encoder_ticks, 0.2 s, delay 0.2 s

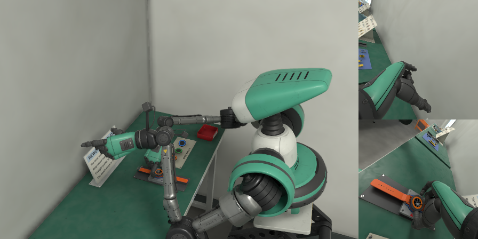R joints 64 32 -54 93 82 -74 -39, 513 -31 30, -1 0 -100, 7 100 0, 31, tips 13 16 108, 16 79 110, 6 45 64, -10 43 57, -22 41 52. L joints 55 20 -9 128 -6 -96 101, 591 249 384, 90 -32 -29, -34 -94 -3, 72, tips 15 12 123, 15 -106 124, 6 -44 75, -10 -40 66, -22 -40 60. Torso joints 183. Base. Camera 37 1016 1048, 29 -79 -54, -94 -35 1
2777,2415,1432,3109,2984,1204,1603,31,13,16,108,16,79,110,6,45,64,-10,43,57,-22,41,52,2668,2276,1944,3499,1980,957,3193,72,15,12,123,15,-106,124,6,-44,75,-10,-40,66,-22,-40,60,183,0,0,2048

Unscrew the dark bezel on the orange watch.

2717,2466,1419,3299,2634,1257,2211,34,15,13,109,15,80,110,6,43,73,-10,40,63,-21,38,57,2668,2276,1945,3499,1980,958,3193,72,15,12,123,15,-106,124,6,-43,75,-10,-40,66,-22,-40,60,183,0,0,2048
